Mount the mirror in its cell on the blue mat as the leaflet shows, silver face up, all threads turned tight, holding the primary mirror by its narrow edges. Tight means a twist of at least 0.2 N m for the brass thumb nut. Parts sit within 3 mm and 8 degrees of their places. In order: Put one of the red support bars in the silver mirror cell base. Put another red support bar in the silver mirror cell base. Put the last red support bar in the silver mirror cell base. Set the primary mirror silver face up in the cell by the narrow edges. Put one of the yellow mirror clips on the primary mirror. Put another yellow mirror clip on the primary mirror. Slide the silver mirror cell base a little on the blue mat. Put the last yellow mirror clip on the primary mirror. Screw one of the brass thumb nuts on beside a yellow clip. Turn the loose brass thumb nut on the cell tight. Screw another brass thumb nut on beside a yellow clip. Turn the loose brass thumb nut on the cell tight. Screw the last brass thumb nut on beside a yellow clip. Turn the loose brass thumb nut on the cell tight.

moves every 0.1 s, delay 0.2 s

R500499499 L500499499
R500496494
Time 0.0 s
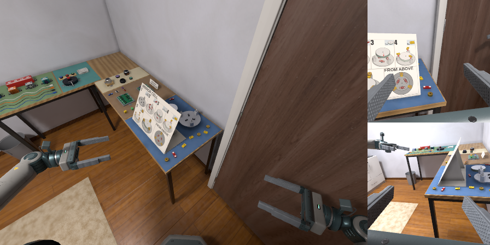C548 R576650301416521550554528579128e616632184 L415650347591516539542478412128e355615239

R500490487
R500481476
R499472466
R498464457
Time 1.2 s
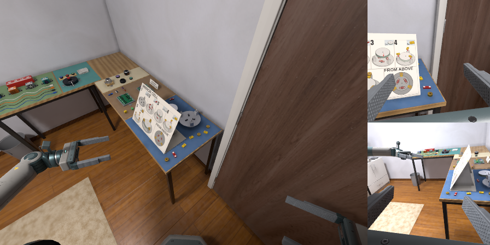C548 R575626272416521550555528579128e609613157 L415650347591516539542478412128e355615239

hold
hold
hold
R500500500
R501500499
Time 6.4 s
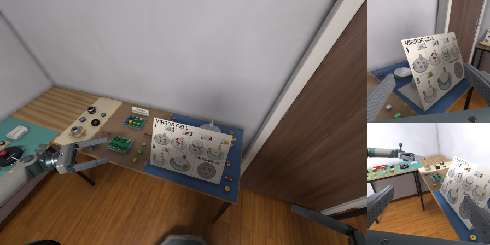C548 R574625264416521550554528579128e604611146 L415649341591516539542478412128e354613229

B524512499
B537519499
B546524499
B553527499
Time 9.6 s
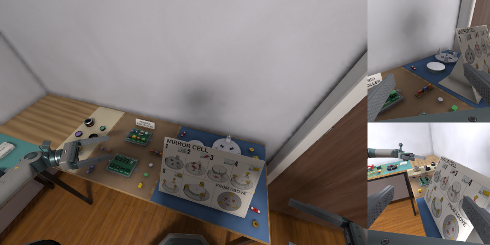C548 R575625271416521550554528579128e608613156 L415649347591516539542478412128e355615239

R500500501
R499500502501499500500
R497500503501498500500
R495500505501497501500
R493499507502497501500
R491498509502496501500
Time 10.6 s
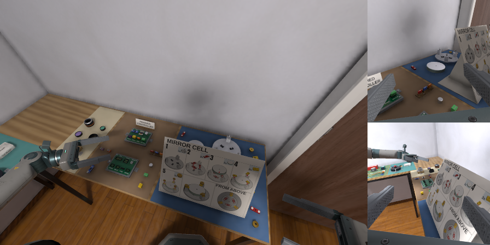C548 R571624274413518545549526583128e611617162 L415650347591516539542478412128e355615239

R483496514504491500500e522510529
R481495515505490500500e522512532
R480495514505489500500e522511535
R479495514505489499500e523510538
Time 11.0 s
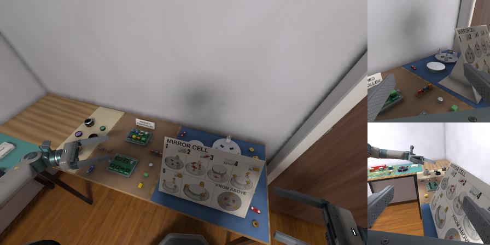C548 R565623279409516538541523588128e618621171 L415649347591516539542478412128e355615239

R478495513504488498500e525509540
R478495513504488497500e526507543
R478495512504487497500e527505545
R478496510505487496500e527502547
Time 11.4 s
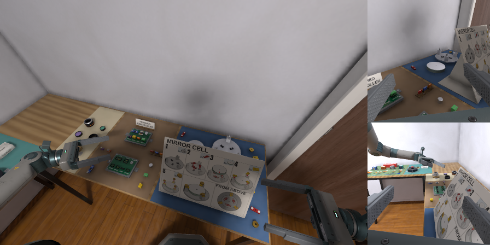C548 R557622284404516524527517595128e626624184 L415650347591516539542478412128e355615239

R479497509505486495500e528499548
R481498508505486494500e529496549
R483498507505487493500e529491550
R485500506504487492500e529487550
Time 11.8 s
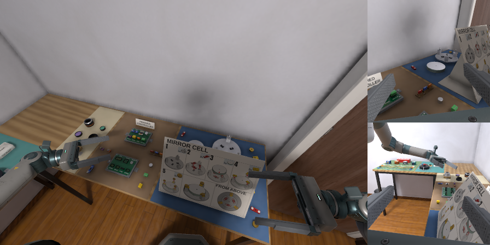C548 R550621287403519512514512598128e635624200 L415650347591516539542478412128e355614239

R487501504504487491500e529483550
R490503503504487490500e528479550
R494504502504488489500e528475548
R498506502503489488500e528470546
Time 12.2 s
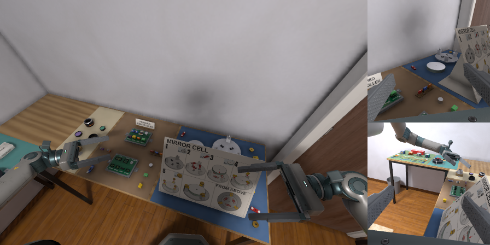C548 R545621289404527498500506600128e644620217 L415650347591516539542478412128e355614239

R503507502503490487500e527466543
R507509502503491486500e525462541
R512509502503492485500e525458537
R516510502503493485500e523455533
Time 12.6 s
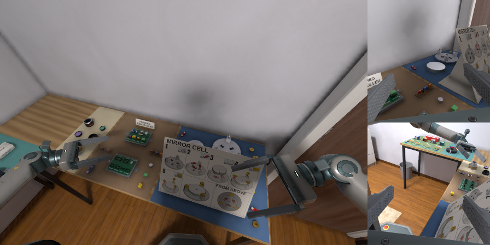C548 R544623290409540487488504599128e653609231 L415649347591516539542478412128e355614239

R521510502502494484500e523452528
R526510503502496484500e520450523
R531510503502497483500e519449517
R535509503502499483500e517447512
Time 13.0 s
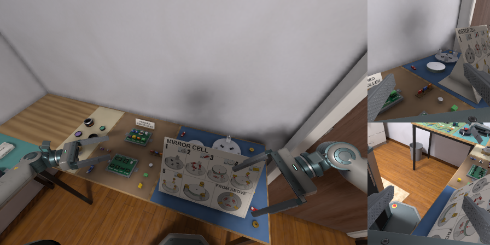C548 R549626291419556482480504598128e660594241 L415649347591516539542478412128e355614238

R538508503502500483500e516448506
R542507503501502484500e514447500
R544505502501503484500e512449495
R547504501501504485500e510451489
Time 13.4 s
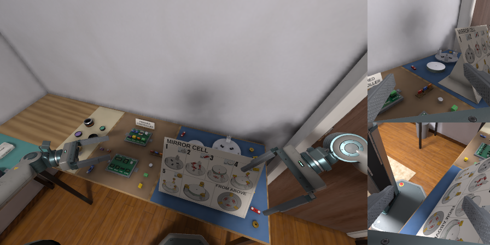C548 R562630293433572482480506598128e666577243 L415649347591516539542478412128e355614238

R548502500501506485500e508453485
R549501498501507486500
R549499497501508487500
R548498494501509488500
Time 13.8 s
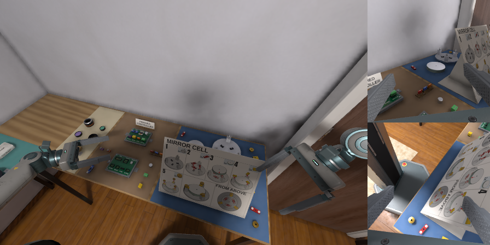C548 R575631294444581486486507599128e669560239 L415649347591516539542478412128e355614238

R547498493501509488500e501467469 Le500500501
R546497491501510489500e500471466
R544497490502511491500e497477463
R542497488501511492500e497480461
